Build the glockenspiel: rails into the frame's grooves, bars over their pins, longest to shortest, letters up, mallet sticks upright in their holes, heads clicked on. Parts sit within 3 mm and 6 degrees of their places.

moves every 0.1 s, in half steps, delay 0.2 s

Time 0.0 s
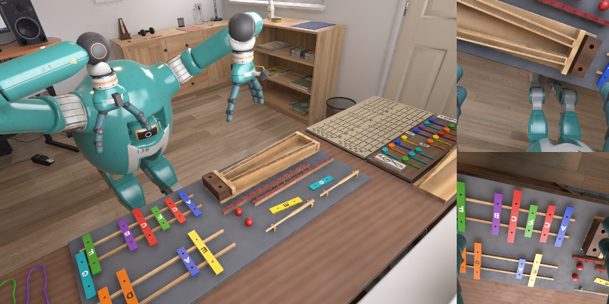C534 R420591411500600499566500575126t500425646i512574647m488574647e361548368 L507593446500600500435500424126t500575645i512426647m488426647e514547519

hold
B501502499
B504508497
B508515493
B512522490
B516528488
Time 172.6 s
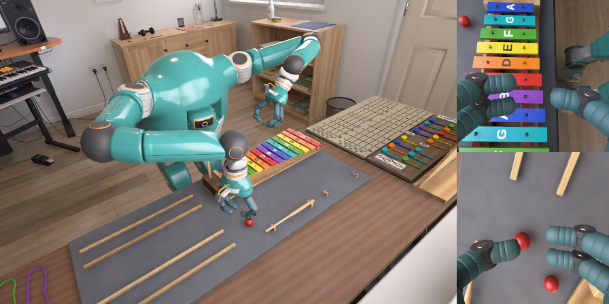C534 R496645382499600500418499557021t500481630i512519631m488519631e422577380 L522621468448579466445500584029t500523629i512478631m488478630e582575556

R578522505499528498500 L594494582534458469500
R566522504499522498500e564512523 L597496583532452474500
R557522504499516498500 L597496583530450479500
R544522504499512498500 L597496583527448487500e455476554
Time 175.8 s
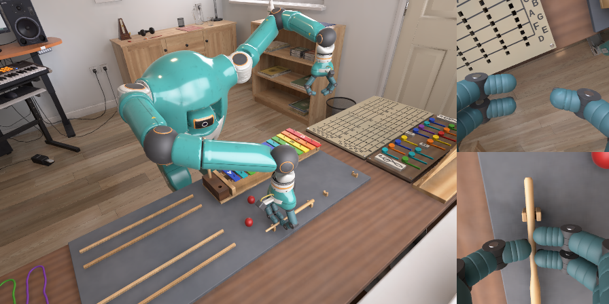C534 R527659385500600500444500583001t500490629i512508631m488508631e453587389 L590621526499600500401499485029t500523629i512478631m488478630e553553590

R487464510500522500500t500503498
R482468513501540502500t500504498
R479470517501554502500m500497499
R477470517499560503500t500505497i500496498
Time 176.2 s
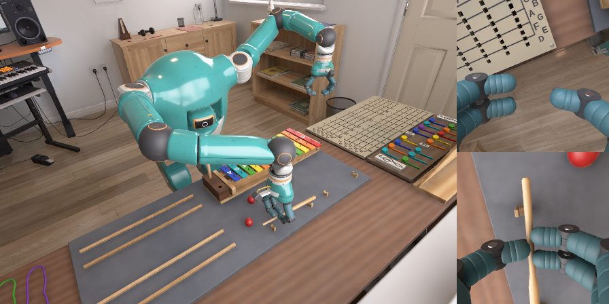C534 R525653386500600499455501589000t500489629i512507630m488507630e451584388 L590621526499600500401499485029t500523629i512478631m488478630e554553590

R472468520499568507500
R470466521500576509500
R471464523502582513500
R469466523505586515500e496472502
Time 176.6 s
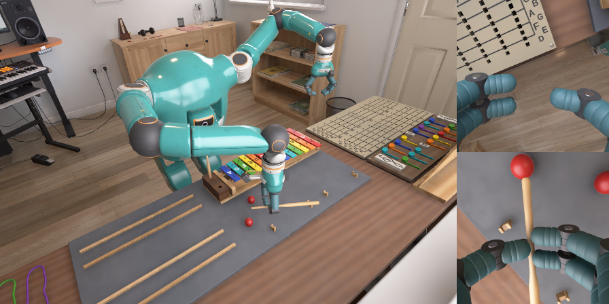C534 R519646390497600500501500600000t500489629i512507631m488507631e447579386 L590621526499600500401499485029t500524629i512478631m488478630e553553590

R467466524509584518500
R467464524514582520500
R468464522518578520500
R468466522524574522500
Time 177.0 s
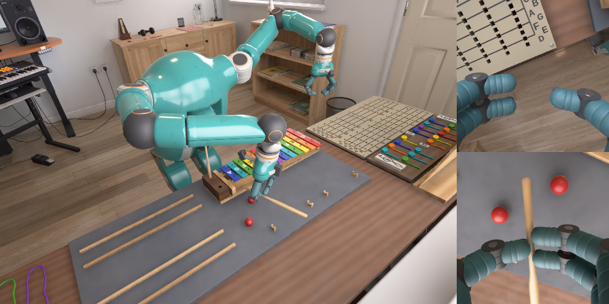C534 R512638396488599509559500581000t500489629i512507631m488507631e445573386 L590621526499600500401499485029t500524629i512478631m488478630e553553590

R466466521532570520500
R466466521537564518500
R466468521543556515500
R467468520545550512500
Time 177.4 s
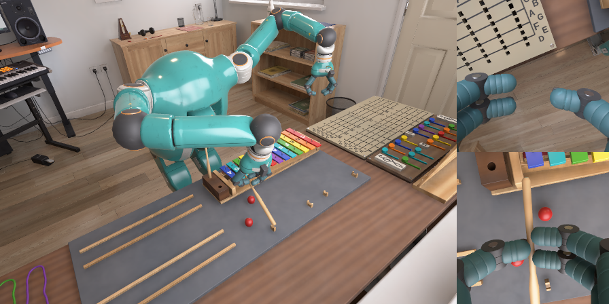C534 R505631401485592536593500538000t500489629i512507631m488507631e440572384 L590621526499600500401499485029t500523629i512478631m488478630e553553590

R466468518550542507500
R465470519553536504500
R464470522555530500500e433522490
R466470521556524498500
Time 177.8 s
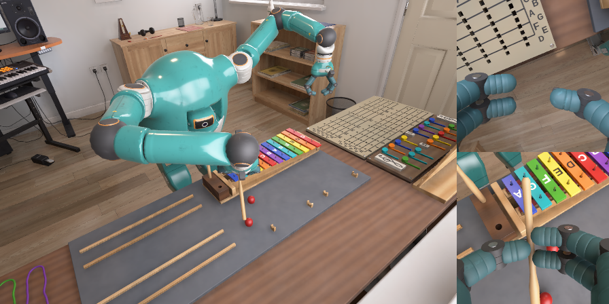C534 R498623406498572569600500503000t500489629i512507631m488507631e428576381 L590621526499600500401499485029t500524629i512478631m488478630e553553590

R467472520555518494500
R467476520550514494500
R470476521546510494500 L500500500
R474478519541506494500
